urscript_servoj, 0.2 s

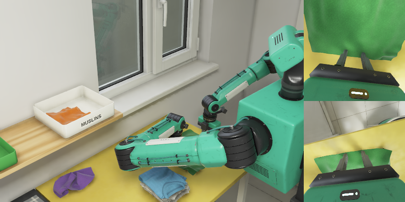R joints 87 38 -119 105 79 -61 -20, 528 -185 793, 0 0 -100, -100 -1 0, 43. L joints 67 26 -92 98 67 -82 -16, 530 61 793, 0 1 -100, -100 0 0, 44. Torso joints 649. Base. Camera -459 1077 1907, 65 -58 -49, -67 -75 0
servoj([1.5251, 0.6593, -2.0739, 1.8258, 1.3798, -1.0695, -0.3540]) # right
rq_move(154) # right
servoj([1.1697, 0.4500, -1.6001, 1.7124, 1.1748, -1.4293, -0.2736]) # left
rq_move(152) # left
set_torso([0.649])
set_base([0.000, 0.000, 0.0000])

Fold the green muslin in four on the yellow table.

servoj([1.5228, 0.6596, -2.0748, 1.8235, 1.3795, -1.0673, -0.3562]) # right
rq_move(161) # right
servoj([1.1676, 0.4500, -1.6041, 1.7121, 1.1642, -1.4253, -0.2709]) # left
rq_move(159) # left
set_base([0.000, 0.000, -0.0002])
